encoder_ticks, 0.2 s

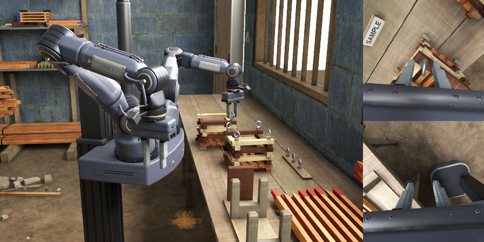R joints -42 -28 -65 113 -46 76 88, 240 -466 283, 0 0 -100, -99 16 0, 38. L joints 101 52 88 104 -73 80 -35, 315 503 171, 0 0 -100, -61 -80 0, 35. Torso joints 568. Base. Camera 569 -1402 670, -25 93 -27, 97 26 -1
1565,1728,1303,3331,1530,2910,3044,38,3201,2634,3054,3237,1216,2962,1654,35,568,0,0,2048

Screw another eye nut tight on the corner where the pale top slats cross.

1565,1728,1303,3331,1530,2909,3044,38,3203,2627,3061,3234,1225,2967,1651,35,568,0,0,2048
